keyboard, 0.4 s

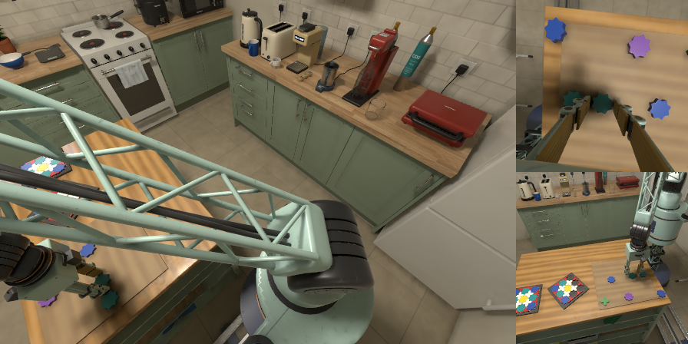R -546 778 104, 0 100 0, -65 0 76, 61. Base. Camera 821, 0 81 58, 100 0 0

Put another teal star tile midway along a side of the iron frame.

> f1 x21
